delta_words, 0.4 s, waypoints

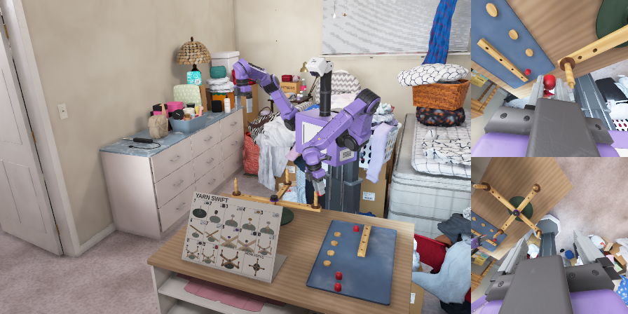R 19 432 1902, 0 100 0, -52 0 86, 94. L 347 762 1559, 22 97 9, -36 0 93, 25. Base. Camera 1770, -2 34 94, 100 6 0

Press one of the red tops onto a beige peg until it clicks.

R right 0 tipaway 0 L left 26 up 22 away 42 cw 16 close 12 B499500500
